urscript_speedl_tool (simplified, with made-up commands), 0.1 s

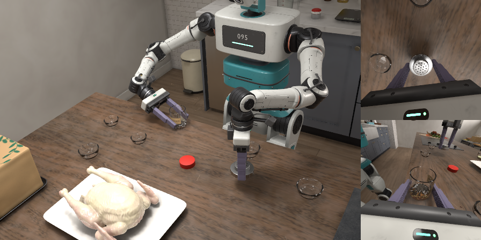R -87 865 1318, 70 41 -58, -64 1 -77, 71. L 124 821 937, -1 100 -1, -19 -1 -98, 76. Base. Camera 892, -5 55 84, 100 10 0

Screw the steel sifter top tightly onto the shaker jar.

right: speedl(in_tool([0.000, 0.000, 0.000, 0.00, 0.00, 0.00]), a=5)
right: rq_move(133)
left: speedl(in_tool([-0.178, -0.188, -0.042, 0.02, -0.04, 0.34]), a=5)
left: rq_move(122)
set_base([0.000, 0.000, 0.00])
